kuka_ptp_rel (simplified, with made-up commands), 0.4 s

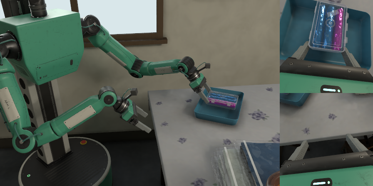R joints 36 9 -49 101 -153 69 10, 611 101 808, 50 54 -67, 74 -68 1, 110. L joints 21 37 -3 92 -155 73 21, 683 521 777, 61 19 -77, 30 -95 1, 92. Torso joints 555. Camera 1253 -624 1470, -60 65 -47, 74 67 -3

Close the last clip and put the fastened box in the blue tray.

L: PTP_REL {A1 -1.35, A2 -0.76, A3 -0.54, A4 -1.97, A5 -0.85, A6 -3.29, A7 0.00}
L: GRIP(83.0)
